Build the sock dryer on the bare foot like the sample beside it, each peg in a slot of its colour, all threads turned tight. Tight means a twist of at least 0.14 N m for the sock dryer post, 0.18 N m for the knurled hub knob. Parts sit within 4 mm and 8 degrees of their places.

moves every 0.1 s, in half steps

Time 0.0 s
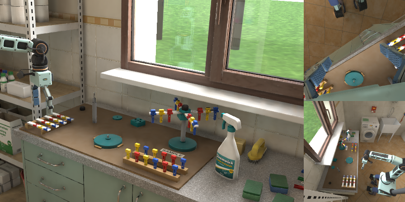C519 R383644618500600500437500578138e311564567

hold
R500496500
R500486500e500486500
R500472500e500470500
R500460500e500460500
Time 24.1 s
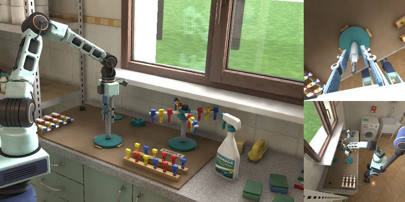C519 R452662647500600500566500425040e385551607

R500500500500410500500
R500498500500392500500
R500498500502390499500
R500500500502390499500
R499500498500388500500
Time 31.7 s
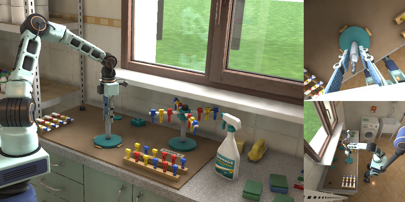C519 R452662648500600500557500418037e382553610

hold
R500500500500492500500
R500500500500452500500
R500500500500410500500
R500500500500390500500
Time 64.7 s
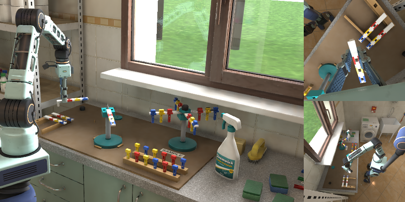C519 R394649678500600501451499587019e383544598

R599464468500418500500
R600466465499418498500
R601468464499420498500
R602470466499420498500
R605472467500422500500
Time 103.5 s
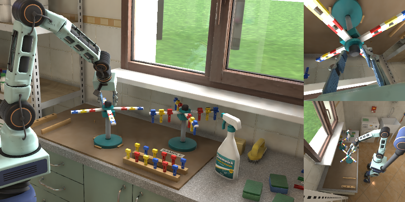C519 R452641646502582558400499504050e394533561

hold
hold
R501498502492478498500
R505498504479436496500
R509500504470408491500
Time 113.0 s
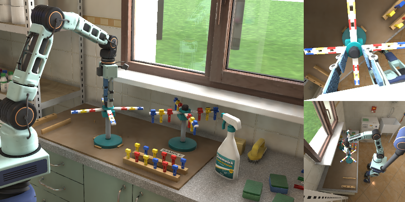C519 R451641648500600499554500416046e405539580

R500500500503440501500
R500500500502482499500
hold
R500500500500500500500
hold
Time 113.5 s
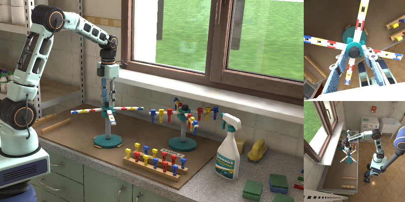C519 R452641647500600500567500426046e405539579

hold
R500500500500500500460
R500500500500500500460
R500500500500500500460
R500500500500500500463
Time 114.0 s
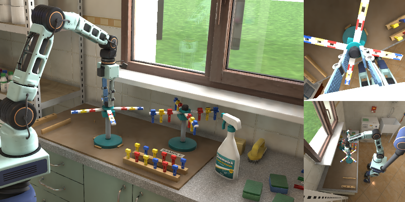C519 R452641648500600500567500426033e406539579

hold
hold
R500500500500512500500
R500500500498552501500
R500500500498594501500e486500512
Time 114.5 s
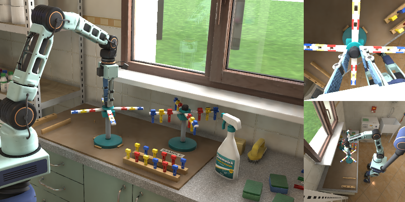C519 R452641648500600500546500411033e405539580

R500500500500612500500
R500500500499614498500
R500500500498614501500
R500500500498614501500
R500500500498614501500
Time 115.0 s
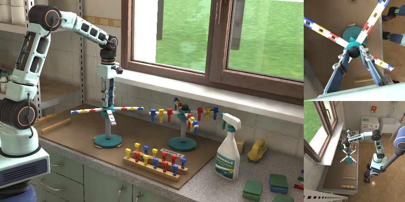C519 R452641647500600500444500417033e402539582

R500500500498612501500
R500500500498616501500
R501500502498616501500
R501500502498614501500e485502515
R501500502501614502500
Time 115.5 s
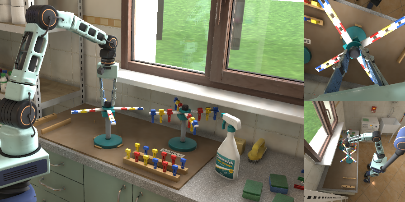C519 R451641647500600500401500510033e398539585

R501500502501612502500
R501500502501616502500
R501500502500616500500
R503502501500612500500
R503502501501612502500
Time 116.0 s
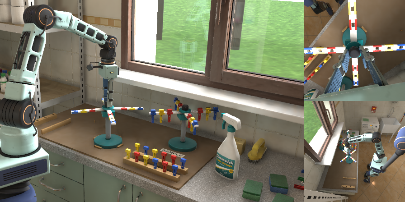C519 R451641647500600500462500592033e395540587

R503502501501614502500e484506516
R503502501500616500500
R503502501500616500500
R502502499500616500500
R502502499498612501500
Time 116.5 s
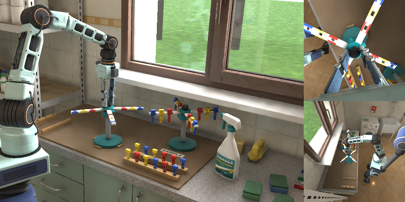C519 R451641648500600500564500577033e391541591

R502502499498612501500
R502502499498614501500
R502502499498614501500e477510524
R502502499498616501500
R502502499498616501500
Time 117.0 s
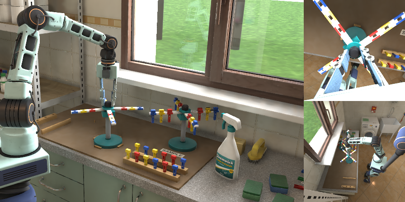C519 R451641648500600501598500481033e385543596

R502502499498610501500
R500502500498592501500
R500502500498574501500e482516526
R502504499499564503500e469530543
R500502500498550501500e462538551
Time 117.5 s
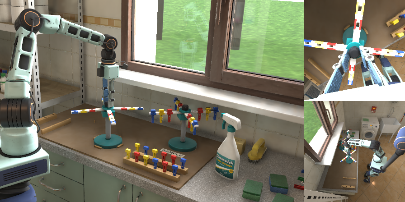C519 R452641647500600500557500418033e379548603

hold
R500502500500504500500
hold
hold
R500502500500500500513
hold
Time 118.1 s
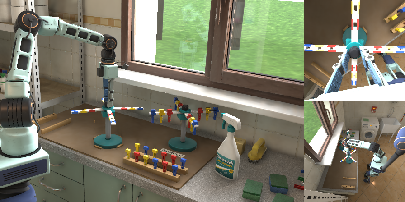C519 R452641647500600500553500415034e376550607

hold
hold
R500500500500474500500e502498499
R500500500500428500500
R500500500500398500500
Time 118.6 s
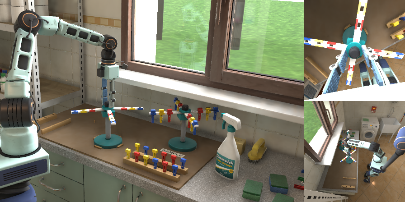C519 R451642648500600500572500431046e378549605

R502498499502386499500
R500498500502386499500
R500500500502388499500
R500500500500384500500
R500500500500386500500
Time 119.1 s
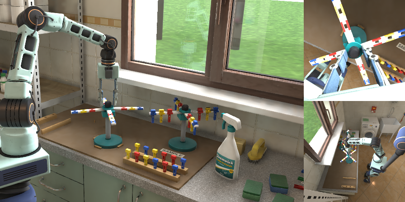C519 R452642647500600500595500530046e385544597

R500500500500386500500
R500500500501386502500e516492484
R500500500503386501500
R500500500502386499500
R500498500500388500500
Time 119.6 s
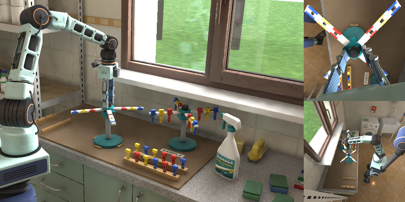C519 R452642647500600500518500598046e390541592

R500498500500388500500
R500500500500386500500
R499500498500386500500
R500500500502386499500
R500500500502386499500
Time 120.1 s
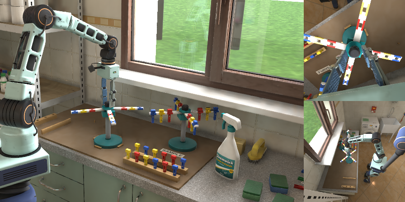C519 R452642648500600500422500563046e395540588

R500500500500386500500e510500492
R500500500500384500500
R500500500500384500500
R500500500500386500500
R500500500500386500500
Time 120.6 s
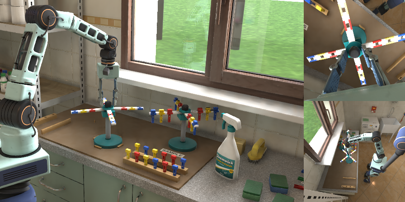C519 R452642647500600500408500461046e398540585

R500500500500386500500
R500500500500386500500
R500500500502388499500
R500500500503384501500e506498494
R500500500500386500500
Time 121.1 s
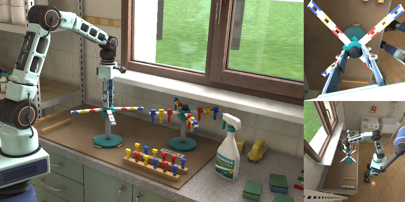C519 R452642647500600500490500400046e401539583

R500500500500386500500
R500500500500388500500
R500500500500412500500
R500500500500456500500
hold
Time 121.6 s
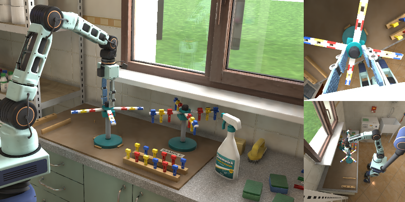C519 R452642648500600500567500426046e404539581

hold
R500500500500500500460
R500500500500500500460
R500500500500500500460
R500500500500500500464
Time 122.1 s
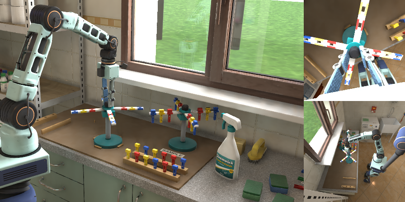C519 R451642648500600500568500426033e403539581

hold
hold
R500500500500508500500
R500500500500548500500
R500500500500592500500
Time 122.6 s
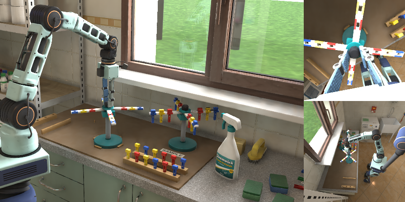C519 R452642648500600500555500417032e403539581

R500500500500610500500
R500500500500614500500
R500500500500614500500
R500500500500614500500
R500500500500614500500e484502513
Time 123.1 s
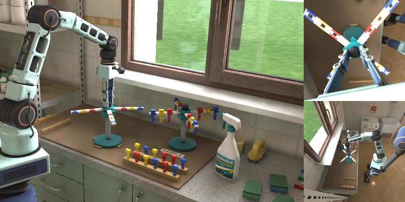C519 R452642647500600500455500411032e400539583

R500500500498616501500
R500500500498614501500
R500500500500616500500
R501500502500614500500
R501500502498612501500
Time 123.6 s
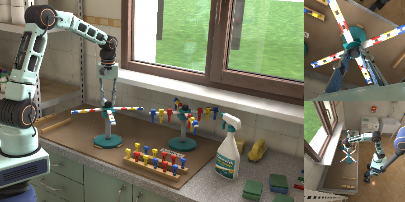C519 R451642647500600500400500498032e397540586

R501500502500614500500
R501500502500614500500e483504514
R503502501500614500500
R501502502500614500500
R503502501500614500500
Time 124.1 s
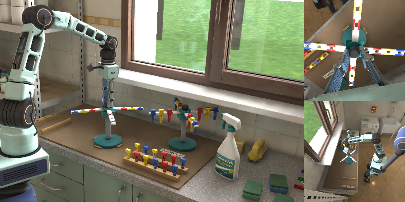C519 R451642647500600500451500587032e393541589

R503502501500614500500
R503502501500614500500e480506518
R503502501500614500500
R503502501498614501500
R502502499498614501500
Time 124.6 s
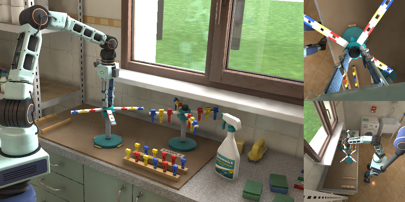C519 R451642648500600500553500585032e388542594

R502502499498616501500
R502502499498612501500
R502502499498612501500e475516530
R502502499498612501500
R502502499498614501500
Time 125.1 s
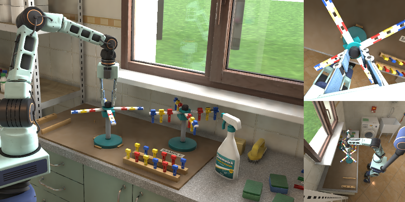C519 R451642648500600501600500494032e382545600

R502502499498616501500
R500502500498616501500
R500502500498606501500e465538549
R500502500498564501500
R500502500497524499500
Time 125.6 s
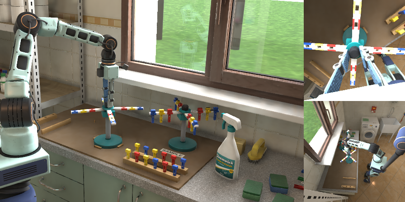C519 R451642648500600500554500416032e375552609

hold
hold
R500502500500498500514
hold
hold
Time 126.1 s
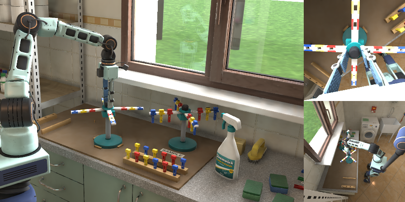C519 R451642647500600500553501415044e375552609

hold
R500500500500492500500
R500500500500452500500e507494492
R500500500500410500500
R500500500502392499500
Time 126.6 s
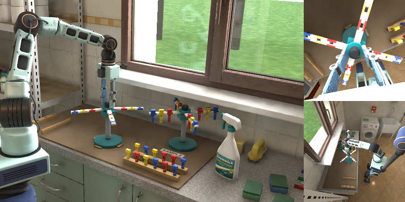C519 R451642648500600500579500439046e377551607

R502498499502386499500
R500498500500386500500
R500500500500386500500
R500500500502386499500
R500500500502386499500
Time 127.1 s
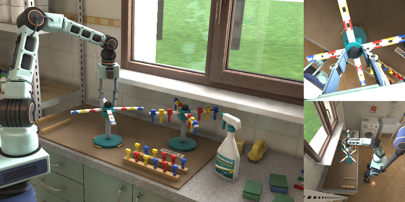C519 R452642647500600500592500540046e384544598

R500500500502384499500
R500500500500386500500e518492483
R500498500500388500500
R498498501500386500500
R500500500500386500500
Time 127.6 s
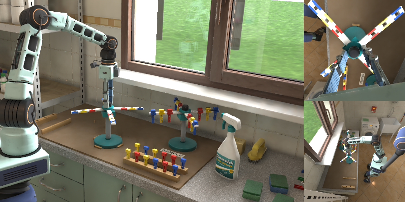C519 R452642648500600500507500600046e389542593

R500500500501386502500
R500500500501386502500
R499500498502386499500
R500500500502388499500e509496491
R500500500500386500500
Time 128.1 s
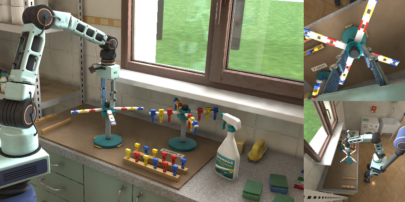C519 R452642647500600500416500555046e394540589

R500500500500384500500
R502500499500384500500
R500500500502386499500
R500500500502388499500
R500500500500388500500
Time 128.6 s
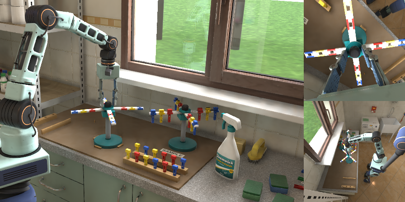C519 R452642647500600500413500452046e398540585

R500500500500386500500
R500500500500386500500
R500500500500386500500
R500500500500386500500e506500494
R500500500502386499500
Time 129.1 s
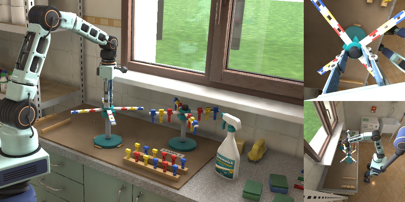C519 R452642648500600500501500400046e401540583

R500500500502386499500
R500498500500394500500
R500500500500434500500
R500500500500476500500
hold
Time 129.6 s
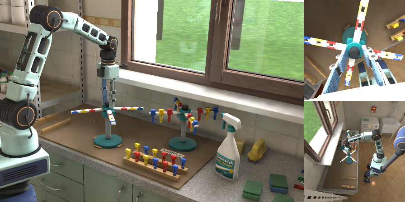C519 R452642647500600500568500426046e403539581

hold
R500502500500502500460
R500500500500502500460
R500500500500500500460
R500500500500500500461
